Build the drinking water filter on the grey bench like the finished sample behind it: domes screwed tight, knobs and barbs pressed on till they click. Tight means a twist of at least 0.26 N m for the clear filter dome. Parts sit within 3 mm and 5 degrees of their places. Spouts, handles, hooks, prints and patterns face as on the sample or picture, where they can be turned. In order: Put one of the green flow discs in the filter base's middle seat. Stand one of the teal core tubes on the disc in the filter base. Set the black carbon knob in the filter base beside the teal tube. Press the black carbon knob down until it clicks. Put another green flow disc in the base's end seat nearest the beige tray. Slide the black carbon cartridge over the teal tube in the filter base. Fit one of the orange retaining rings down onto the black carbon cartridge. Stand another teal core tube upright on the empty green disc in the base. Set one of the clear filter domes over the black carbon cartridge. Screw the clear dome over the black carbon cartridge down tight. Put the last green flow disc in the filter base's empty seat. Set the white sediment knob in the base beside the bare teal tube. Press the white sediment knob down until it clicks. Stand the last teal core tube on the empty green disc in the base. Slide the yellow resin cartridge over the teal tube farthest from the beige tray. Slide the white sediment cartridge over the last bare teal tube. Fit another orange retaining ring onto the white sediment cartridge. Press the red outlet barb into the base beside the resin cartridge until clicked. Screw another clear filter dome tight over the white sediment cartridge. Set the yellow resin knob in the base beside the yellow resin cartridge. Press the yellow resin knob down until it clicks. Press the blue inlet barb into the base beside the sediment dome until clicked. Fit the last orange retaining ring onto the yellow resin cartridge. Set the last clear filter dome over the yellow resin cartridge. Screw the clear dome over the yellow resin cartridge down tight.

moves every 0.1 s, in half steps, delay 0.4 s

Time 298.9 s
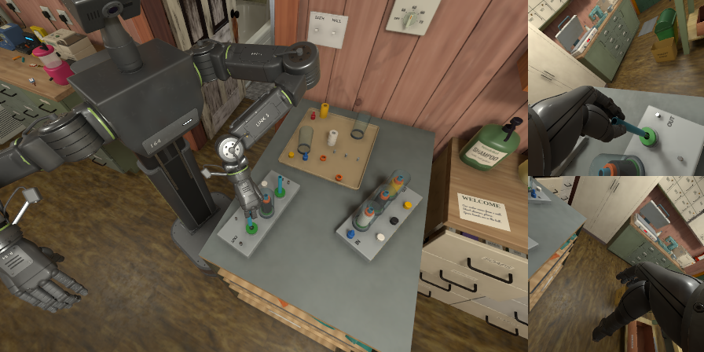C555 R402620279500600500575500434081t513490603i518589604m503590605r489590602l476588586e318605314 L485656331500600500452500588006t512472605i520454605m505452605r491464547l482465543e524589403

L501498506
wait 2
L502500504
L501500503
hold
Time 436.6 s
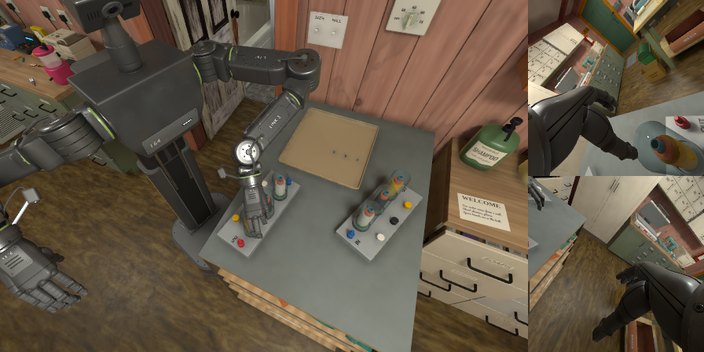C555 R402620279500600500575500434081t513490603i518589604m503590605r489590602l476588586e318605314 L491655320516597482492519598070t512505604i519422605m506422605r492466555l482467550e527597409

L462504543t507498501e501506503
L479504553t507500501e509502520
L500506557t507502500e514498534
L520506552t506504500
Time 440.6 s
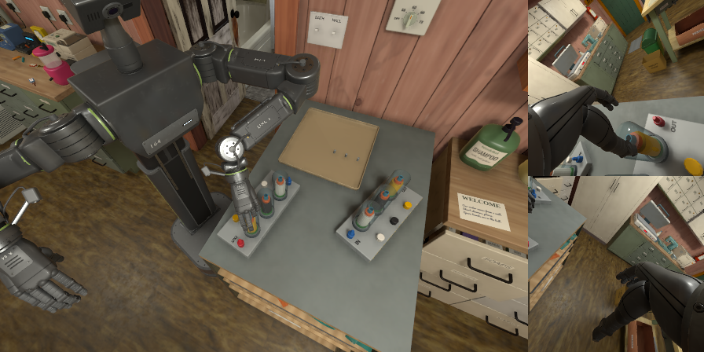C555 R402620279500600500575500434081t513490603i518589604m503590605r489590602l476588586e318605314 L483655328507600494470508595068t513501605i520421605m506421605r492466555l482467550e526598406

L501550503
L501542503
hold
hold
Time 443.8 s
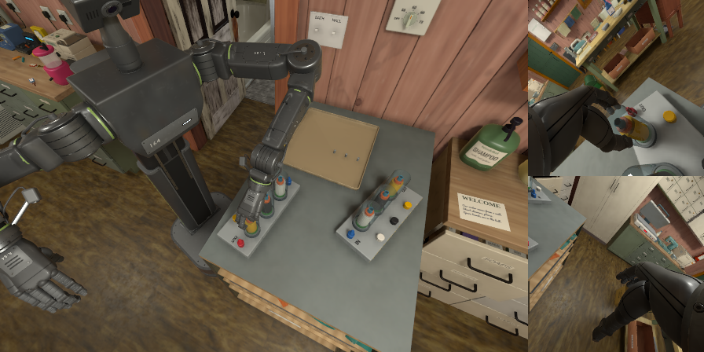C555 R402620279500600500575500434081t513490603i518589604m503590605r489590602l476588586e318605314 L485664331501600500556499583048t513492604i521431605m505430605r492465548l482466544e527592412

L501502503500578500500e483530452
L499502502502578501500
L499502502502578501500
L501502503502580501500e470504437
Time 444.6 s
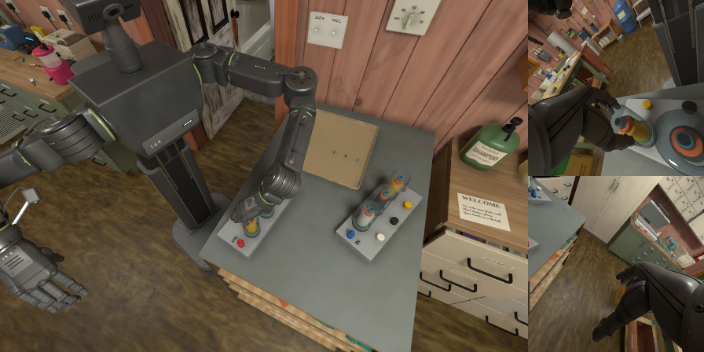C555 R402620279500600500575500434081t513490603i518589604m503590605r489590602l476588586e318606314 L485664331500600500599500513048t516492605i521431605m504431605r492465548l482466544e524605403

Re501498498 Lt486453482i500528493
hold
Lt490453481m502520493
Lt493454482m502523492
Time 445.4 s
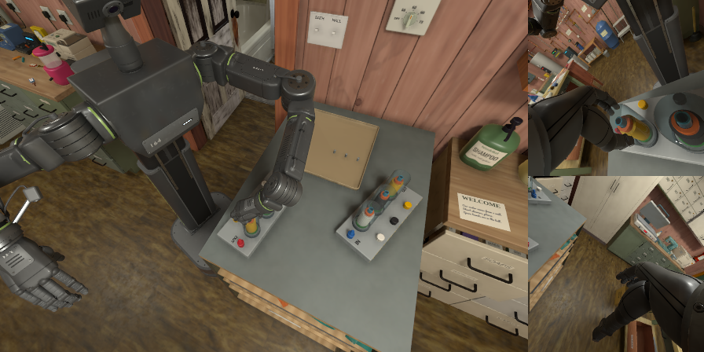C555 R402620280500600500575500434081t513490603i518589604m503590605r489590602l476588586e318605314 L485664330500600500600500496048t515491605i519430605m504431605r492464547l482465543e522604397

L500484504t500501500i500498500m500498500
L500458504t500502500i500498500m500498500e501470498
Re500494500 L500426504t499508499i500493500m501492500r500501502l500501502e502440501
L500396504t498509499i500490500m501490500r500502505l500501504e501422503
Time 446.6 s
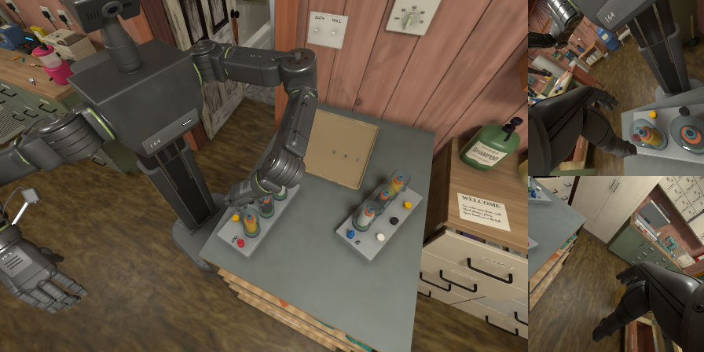C555 R402620279500600500575500434081t513490603i518589604m503590605r489590602l476588586e318604314 L485642331500600500600500495068t513501605i520420605m505421606r492466552l482467548e522590399

hold
hold
hold
hold
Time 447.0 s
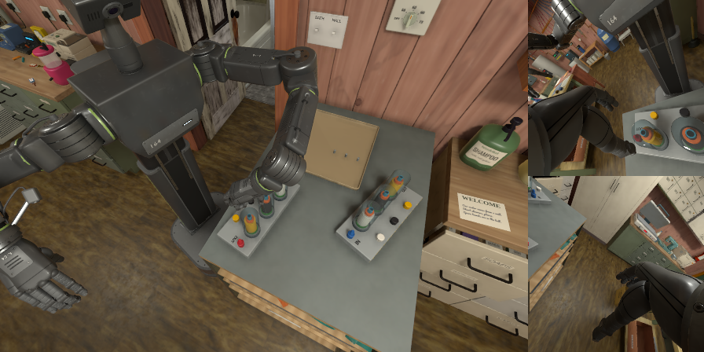C555 R402620279500600500575500434081t513490603i518589604m503590605r489590602l476588586e318605314 L485640331500600500600500495066t513500604i520422605m505421606r492466555l482467550e522589399

hold
hold
hold
hold
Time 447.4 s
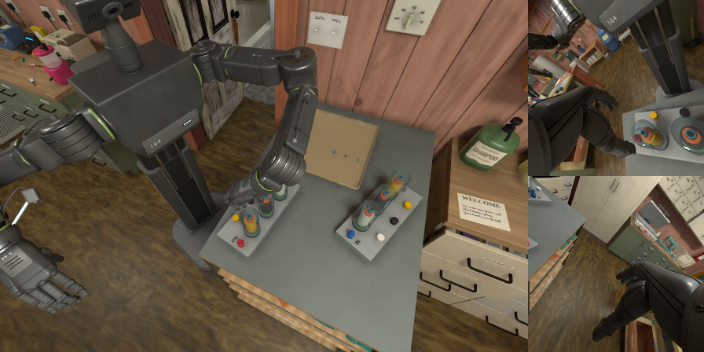C555 R402620279500600500575500434081t513490603i518589604m503590605r489590602l476588586e318605314 L485641331500600500600500495066t513500604i520422605m505421606r492466555l482467550e522589399

hold
hold
hold
hold
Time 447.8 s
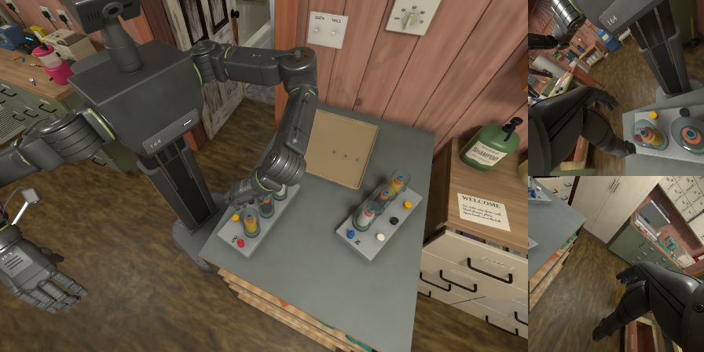C555 R402620279500600500575500434081t513490603i518589604m503590605r489590602l476588586e318605314 L485641331500600500600500495066t513500604i520422605m505421606r492466555l482467550e522589399

done
